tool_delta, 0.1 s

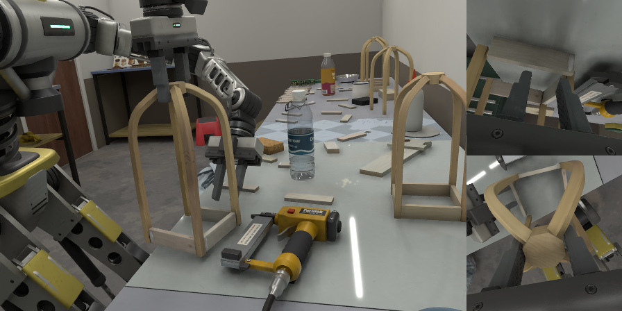R -108 81 658, 0 100 0, -52 0 -86, 43. L -45 303 722, -27 77 -58, 91 0 -42, 30. Base. Camera 359, -3 29 96, 100 9 0

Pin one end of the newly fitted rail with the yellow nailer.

R504491500500500500490 L500500500500500500500 B500500500
